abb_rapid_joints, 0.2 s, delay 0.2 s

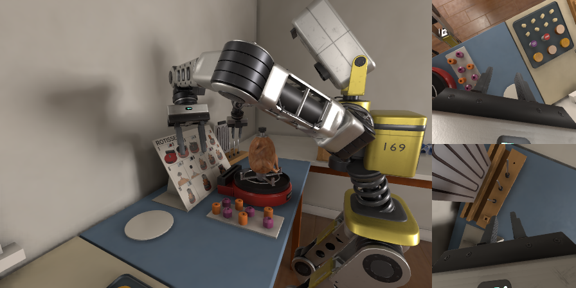R joints 112 36 -118 75 -88 82 -90, 572 -301 185, 17 -28 -95, -81 -58 2, 28. L joints 132 49 -123 90 -66 115 -5, 394 344 289, -32 25 -91, 62 78 0, 48. Torso joints 381. Base. Camera 63 768 435, 51 -83 -24, -86 -51 -3
T_ROB_R: MoveAbsJ [112.1,35.8,-118.4,74.9,-87.9,81.7,-89.8], vmax, fine, tool0;
T_ROB_R: g_MoveTo 27.8;
T_ROB_L: MoveAbsJ [132.0,49.2,-122.8,90.4,-66.0,115.1,-5.1], vmax, fine, tool0;
T_ROB_L: g_MoveTo 48.0;
Set_torso [381.1];
Set_base [0.0,0.0,0.0];

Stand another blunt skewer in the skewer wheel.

T_ROB_R: MoveAbsJ [105.2,39.0,-114.0,59.0,-84.5,73.8,-131.8], vmax, fine, tool0;
Set_base [0.1,0.0,0.0];
